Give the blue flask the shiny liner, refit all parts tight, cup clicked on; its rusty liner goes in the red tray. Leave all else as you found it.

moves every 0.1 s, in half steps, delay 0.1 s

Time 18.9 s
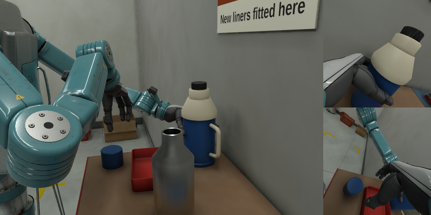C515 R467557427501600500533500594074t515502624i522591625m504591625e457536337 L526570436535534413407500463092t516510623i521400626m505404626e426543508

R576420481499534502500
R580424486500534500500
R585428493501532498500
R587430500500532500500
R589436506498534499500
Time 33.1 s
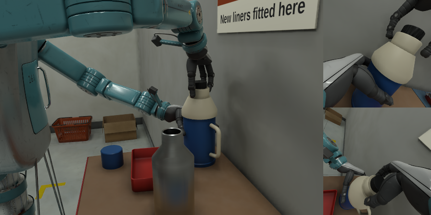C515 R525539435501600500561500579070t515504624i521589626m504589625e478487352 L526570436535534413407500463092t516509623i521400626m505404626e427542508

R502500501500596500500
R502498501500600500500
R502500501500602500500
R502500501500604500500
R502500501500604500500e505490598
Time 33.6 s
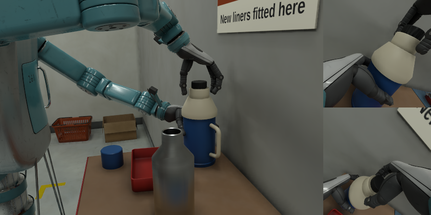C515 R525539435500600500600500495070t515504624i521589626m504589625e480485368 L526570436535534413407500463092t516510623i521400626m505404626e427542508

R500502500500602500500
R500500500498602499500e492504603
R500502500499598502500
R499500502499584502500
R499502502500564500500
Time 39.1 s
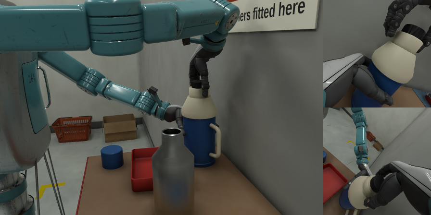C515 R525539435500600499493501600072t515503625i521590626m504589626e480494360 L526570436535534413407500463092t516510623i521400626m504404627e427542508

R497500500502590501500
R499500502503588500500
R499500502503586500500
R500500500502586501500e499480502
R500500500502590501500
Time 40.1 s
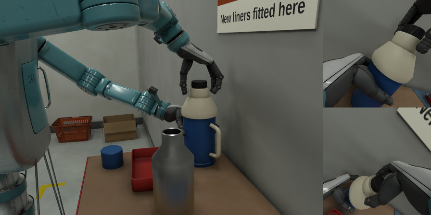C515 R525539435500600500600500504070t515505624i521589626m504589626e480485363 L526570436535534413407500463092t516509623i521400626m504404627e427542508

R502500501500604500500
R500500500500604500500
R498502499499598502500
R499502502499584502500e480512586
R499502502500564500500
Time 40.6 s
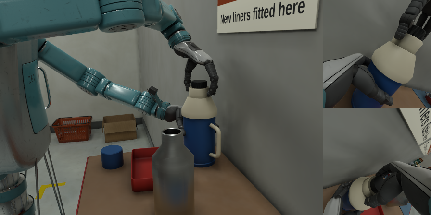C515 R525538435500600500563500422070t515505624i521589626m504589626e479486389 L526570436535534413407500463092t516509623i521400626m504404627e427542508

R500500500498534499500
hold
hold
hold
Rt500504500i500497500m500496500
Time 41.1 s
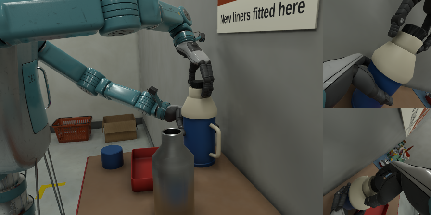C515 R525539435500600500537500407070t515505624i521589626m504589626e476487398 L526570436535534413407500463092t516509623i521400626m504404627e427542508

R500502500t500510500i500492500m500491500
Rt500512500i500489500m500488500
Rt500511500i500489500m500488500
Rt500499500m500499500
Rt501514498i500493499m500496498
Rt502531494i500484497m500491497
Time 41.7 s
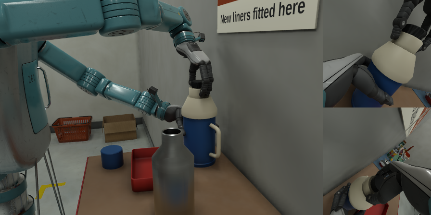C515 R525539435500600500537499407053t515512624i521579626m504579626e476487398 L526570436535534413407500463092t516509623i521400626m504404627e427542508

R502500501500496500500t504542488i499476494m500487496
R502500501500476500500t504540489
R501500498500452500500t504541487i499473493m501484496
R501500498502428501500
R503500500502410501500e515482407
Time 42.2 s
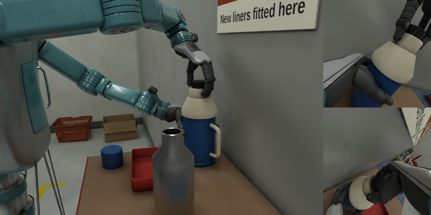C515 R525539435500600500565500424050t515514624i521579625m504578625e479485388 L526570436535534413407500463092t516509623i521400626m504404627e427542508

R503500500500400500500
R501500498500398500500e504490401
R502500501502398501500
R502500501502398501500e492500407
R500500500500398500500
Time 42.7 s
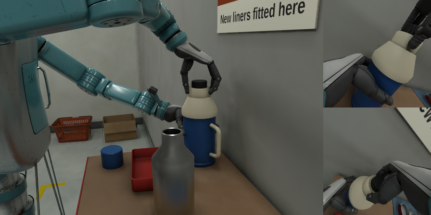C515 R525539435500600500600500506050t515514624i521579625m504578625e480483363 L526570436535534413407500463092t516509623i521400626m504404627e427542508

R500500500500400500500
R503500500502404501500
R503500500502410501500
R502500501500412500500
R502500501498414499500
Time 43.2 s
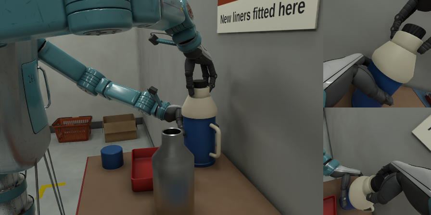C515 R525539435500600500560500580050t516514624i521579625m504578625e478489352 L526570436535534413407500463092t516509623i521400626m504404627e427542508

R502500501498412499500
R502500501500406500500
R500500500500406500500
R500500500500416500500
R499498502499436502500
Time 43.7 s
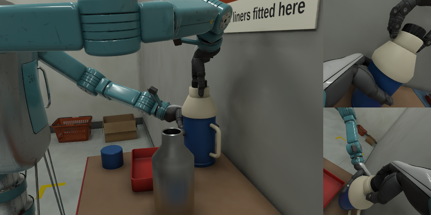C515 R525538435500600501491499600049t517514624i521579625m504578625e480495360 L526570436535534413407500463092t516509623i521400626m504404627e427542508

R499494502497466500500 L498506499
R500490500 L498508499
R500490500t501541487
L498508499
R499488502
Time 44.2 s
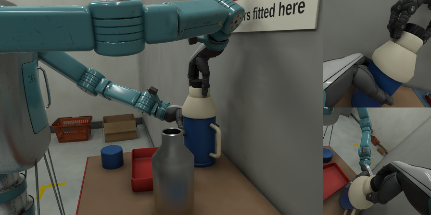C515 R525538435500600500470500595049t516514624i521579625m504578625e481496370 L526570436535534413407500463092t516510623i522400626m504404627e427542508

hold
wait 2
R500492500t501526495i499483497m500491498
Rt500504500i500497500m500498500
Rt500499500i500501500m500501500 L499506502
Rt500499500i500501500m500501500 L499504502
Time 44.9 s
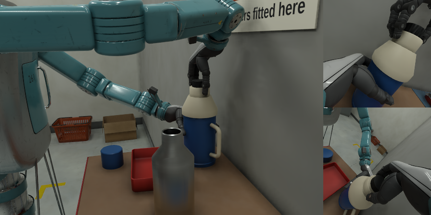C515 R525538435500600499470501595052t515512625i521580626m504579626e481495370 L526570436535534413407500463092t517510623i522400626m504404627e427542508

Rt500499500i500502500m500502500 L499502502
R500504500t500499500i500502500m500503500
R500508500t500493499i500507500m500507500
R500510500500502500500t500490499i500510500m500510500
R500508500500522500500t500493500i500506500m500506500
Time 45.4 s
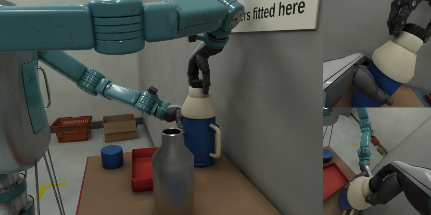C515 R525537435500600500470500595064t515507624i521586626m504585626e481495370 L526570436535534413407500463092t516510623i521400626m504404627e427542508

R500504500500548500500t500499500i500501499
R500502497500572500500
R500502497500586500500t500502500i500499500
R500500500502590501500e486470440
R499498502503590500500
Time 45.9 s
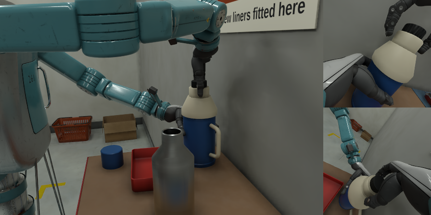C515 R525538435501600499525501597070t515504624i521589625m504589626e478493354 L526570436535534413407500463092t516510623i521400626m504404627e427542508

R499500502502590501500 Lt499461502i499518503m501518499
R499500502502592501500e501484506
R500500503500594500500
R502500501500600500500
R503500500501608498500
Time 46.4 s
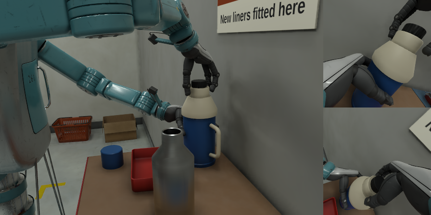C515 R525538435500600499589501545070t515504624i521589625m504589626e479488357 L526570436535534413407500463092t516509623i521400626m505404627e427542508

R502500501501610498500e511486580
R502500501500610500500
R502500501500610500500
R499500502500610500500e496504606
R497502500499596502500
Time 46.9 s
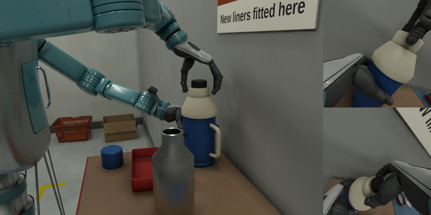C515 R525538435501600501586500450070t515504624i521589625m504589626e480487381 L526570436535534413407500463092t516510623i521400626m505404627e427542508

R499502502499574502500e488504580
R500502500499544502500
hold
R500500500500502500500
hold
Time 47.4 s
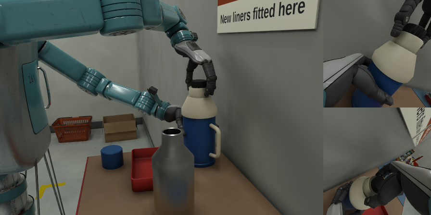C515 R525538435500600500555500416070t515504624i521589625m504589626e478487392 L526570436535534413407500463092t516509623i521400626m505404627e427542508

Rt500503500i500498500m500498499
R500502500t500509500i500492500m500492499
Rt500513500i500488500m500488500
R500502500t500512500i500488500m500488500
Rt500506500i500501500
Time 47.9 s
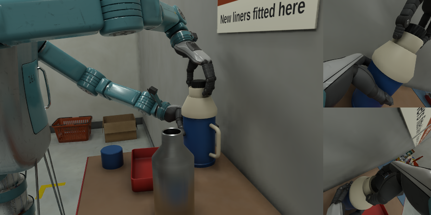C515 R525538435500600500555500416052t515513624i521580626m504580626e478487391 L526570436535534413407500463092t516510623i521400626m505404627e427542508

Rt501512499i499493499m501497499
Rt502528495i499483497m501493498
Rt503540488i499473494m501487496
R500502500500498500500
R500502500500480500500t503540487i499471493m500484496
R501500498500456500500 Lt500461502m499518499
R501500498500430500500e510486429
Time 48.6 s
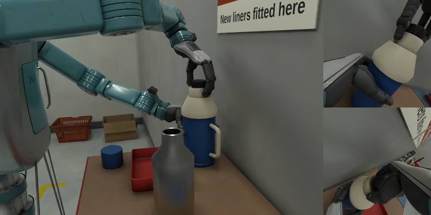C515 R525538435500600500560500420049t516516624i522580625m504580625e479487390 L526570436535534413407500463092t516509623i521400626m505404627e427542508

R503500500500410500500
R501500498500402500500
R501500498500400500500e497492404
R501500498500400500500
R501500498500400500500
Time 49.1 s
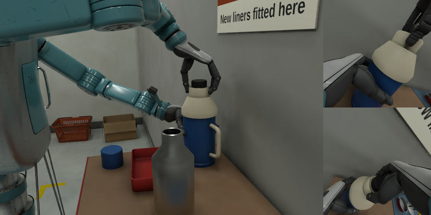C515 R525538435500600500600500495049t516515624i522579625m503579625e480485364 L526570436535534413407500463092t516509623i521400626m505404627e427542508

R503500500502400501500
R503500500502400501500e488512444
R503500500500404500500
R503500500500410500500
R504500501502412501500
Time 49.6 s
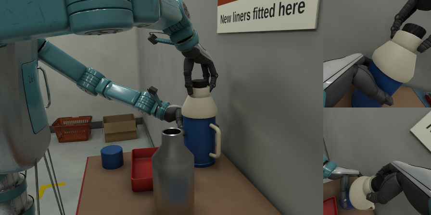C515 R525538435500600499566501575049t516515624i522579625m503579625e478489352 L526570436535534413407500463092t516509623i521400626m505404627e427542508

R504500501502412501500
R503500500501416498500
R502500501501424498500
R502498501500440500500 L500504500
R502494501500468500500 L500506500
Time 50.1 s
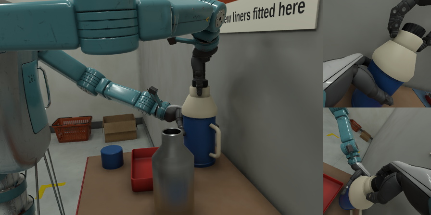C515 R525538435500600500503500600049t516515624i522579625m503579625e480495359 L526570436535534413407500463092t516509623i521400626m505404627e427542508

R502492501500490500500 L500508500
R500492500
hold
hold
hold
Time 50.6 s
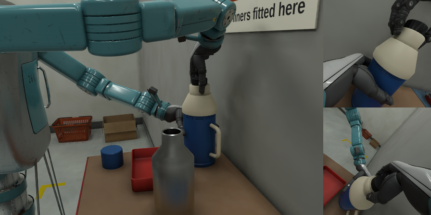C515 R525537435500600500489500599049t516515624i522579625m503579625e480495363 L526570436535534413407501463092t516509623i521400626m505404627e427542508

R503484500
R503468500 L500506500
R502450501 L498504499
R500440500e499462504 L500502500
R500430500500502500500
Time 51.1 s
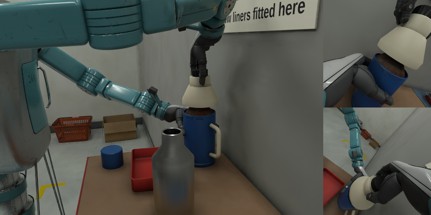C515 R525529435500600500489500599049t516515624i522579625m503579625e480492364 L526570436535534413407500463092t516509623i521400626m505404627e427542508

R501430496
R504432482500502500500
R507438465500502500500
R514464440500502500500t501540487m501484496
R519494421500502500500
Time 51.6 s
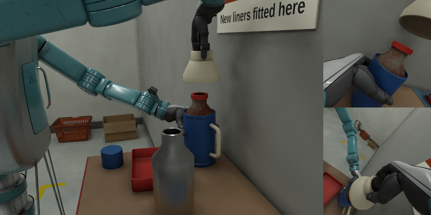C515 R527511428501600500491500600049t515515624i522579625m503579625e479483362 L526570436535534413407500463092t516509623i521400626m505404627e427542508

R521526409500504500500e490512441
R520548406
R519564411499502502500
R519572418499502502500
R518580425500504500500
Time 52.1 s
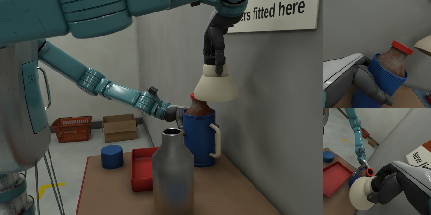C515 R531522406500600500493500600049t514515624i522579625m504580625e477487350 L526570436535534413407500463092t516509623i521400626m505404627e427542508

R517586430t505540487i498473493
R514592437500502500500
R512594446497502500500e491534483
R511598453498504499500e494534488
R510604462e495540496
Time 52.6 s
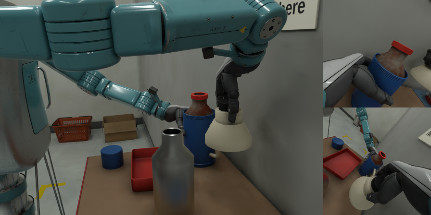C515 R536548388500600500496500600049t515515624i521579625m503579625e474500341 L526570436535534413407500463092t516509623i521400626m505404627e427542508

R506608469500502500500
R505604481500502500500
R502586491500502500500
R501566498500502500500
R501544498
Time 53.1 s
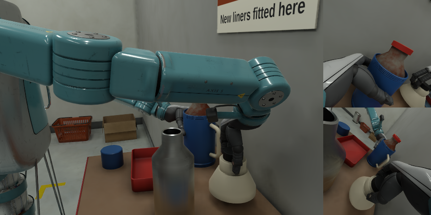C515 R537573384500600500498500600049t515515624i521579625m503579625e473511345 L526570436535534413407500463092t516509623i521400626m505404627e427542508

R500526500
R500512500
hold
R502500501
hold
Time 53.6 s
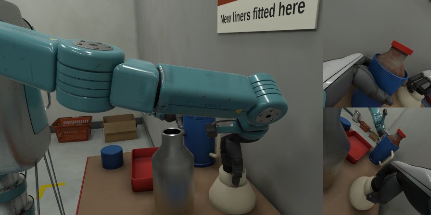C515 R537576384500600500498500600049t515515624i521579625m503579625e473513346 L526570436535534413407500463092t516509623i521400626m505404627e427542508

hold
R500498500t502531492i500479496m501488497 Lt500471503i499514503m500513500
Rt500511499i500493499m500496499 Lt500490502i500505501m500505500
Rt500499500i500501500m500501500 Lt500501500i500501500m500499500
Rt500499500m500501500 Li500501500
Rt500499500i499502500m500502500 Lt500500501i499500500m500498500
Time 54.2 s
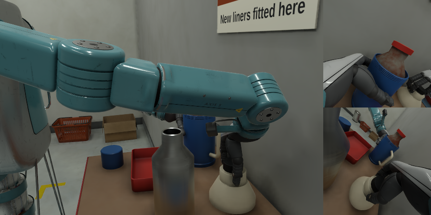C515 R537576384500600500498500600052t515513624i521580625m503580625e473513346 L526570436535534413407500463096t516512623i522398625m505404627e427542508

Rt500499500i499502500m500502500 Lt500499501i499499500m500497501
R500498500t500495500i500505500m500505500 L498502499t500501500i499494497m500493500
R500496500t500491500i500510500m500509500 Lt499505497i500487493m500487496
R500486500500502500500t500494500i500507500m501506500 Lt498506496i500489493
R500470500500506500500i500502500m501502500 Li500495498m500492496
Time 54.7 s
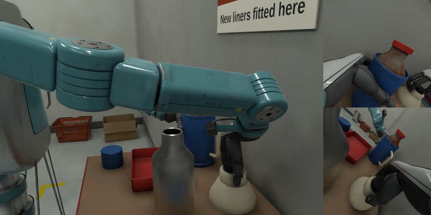C515 R537576384500600500498500600065t515507624i521587626m503586625e473513346 L525571436535534413407500463096t516519621i521392623m505395626e427543508

R502446501500516500500 Lt498500498i500501501
R499424507500526500500t500501500e484458449 Lt498500499
R493416525500534500500 Lt499500499
R488416544500536500500 Lt501498501
R486422563500536500500 Lt502497502
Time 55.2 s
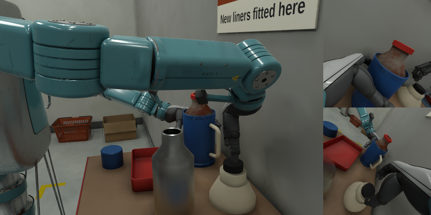C515 R536558387501600499519500598069t515505624i521589626m504589625e469503334 L526571436535534413407500463096t514522618i521388621m505388622e427543508

R486428573502538501500 Lt501497502
R484434579502538501500
R481440582502538501500e509460512
R480444586502538501500
R479448591502538501500
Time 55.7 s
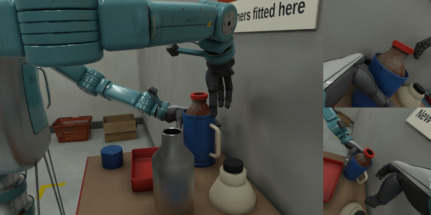C515 R532542405500600499548500588069t515505624i521589626m504589625e470495334 L526571436535534413407500463096t515519620i521388621m505388622e427543508

R480456594500538500500
R481466592500536500500
R483482583502532501500
R485500567503528500500
R491526544501526498500e512496537
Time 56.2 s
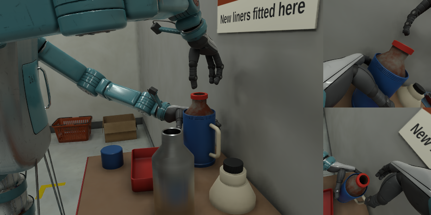C515 R527532431500600500575500566069t515505624i521589626m504589625e477487350 L526571436535534413407500463096t515518620i521388621m505388622e427543508

R494544523500524500500
R497544510502518501500
R499534502502512501500
R500520500500506500500
R500510500
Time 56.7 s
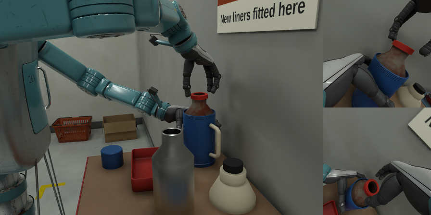C515 R526541435500600500585500552069t515505624i521589626m504589625e478489354 L526571436535534413407500463096t515518620i521388621m505388622e427543508

hold
hold
hold
R498502499t500505500i500496500m500495500
R497506500
R497506500i500496500m500495500
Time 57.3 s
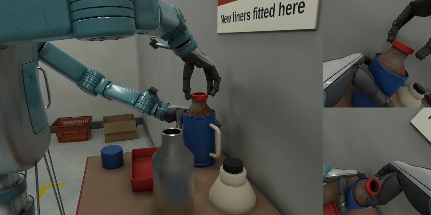C515 R525542435500600500586500552062t515509624i521586626m504585626e478490354 L526571436535534413407500463096t515518620i521388621m505388622e427543508

Rt500504500i500496500m500495500
Rt500504500i500495500m500495500
Rt500504500i500496500m500495500
Rt500504500i500495500m500495500
Rt500504500i501495500m500495500
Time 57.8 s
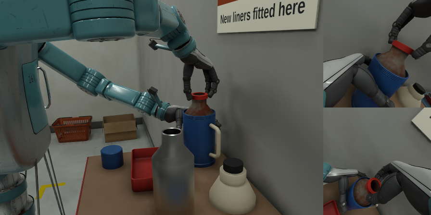C515 R525542435500600500586500552050t515514624i521580626m504577626e478490354 L526571436535534413407500463096t515518620i521388621m505388622e427543508

Rt500504500i501495500m500495500
Rt500499500i500495500m500499500
Rt500500499i500499500m500499500
Rt501516497i499491498m500494498
Rt502532493i499482496m500490497
Rt504541487i499475492m500486495
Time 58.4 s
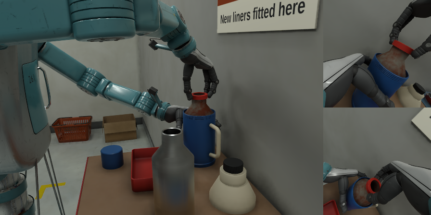C515 R525542435500600500586500552045t515515624i521575625m504575626e478490354 L526571436535534413407500463096t515518620i521388621m505388622e427543508

Rt503539488
R500498500t503540487i499474492m501484495 L500498500
R500490500 L500488500
R500480500t503537488i500476493m501485496 L498474499
R500460500t502530492i500481496m501488497 L498450499
R500444500t502529493i499482496 L497430498
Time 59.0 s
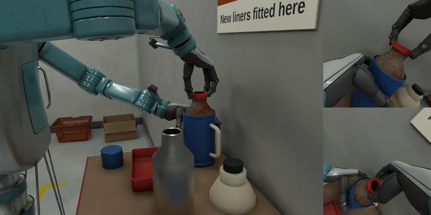C515 R525541435500600500586500552042t515517624i521574625m504574625e478489354 L526568436535534413407500463096t515518620i521388621m505388622e427542509

R500436500t503533491i499480495m500487496 L497418498
R500442500t503537488i499477493m500485495 L497422500
R500456500t504540486i499474492m500484495e498474503 L498440499
R500474500 L498464499
R500486500 L498482499
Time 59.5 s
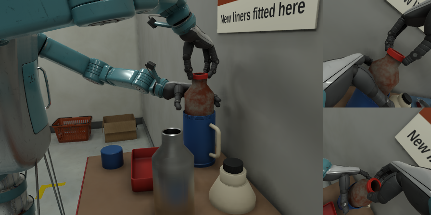C515 R525527435500600500586500552042t515517624i522574625m504574626e478483354 L525549436535534413407500463096t515518620i521388621m505388622e431533516

hold
L500498500
R500498500
hold
hold
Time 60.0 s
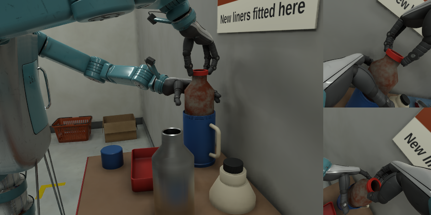C515 R525525435500600500586500552041t515518624i522574625m503574626e478482354 L525547436535534413407500463096t515518620i521388621m505388622e432532517

hold
hold
hold
Lt500494503i500505503m499506503
hold
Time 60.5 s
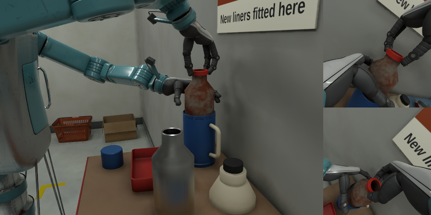C515 R525525435500600500586500552041t515518624i522574625m503574626e478482354 L525547436535534413407500463096t515518620i521388621m505388622e432532517

Lt500494502i500506503m500505502
Lt500494502i500506502m500505501
Lm500505500
Lt500498501m500506500
Li500504500m500505500
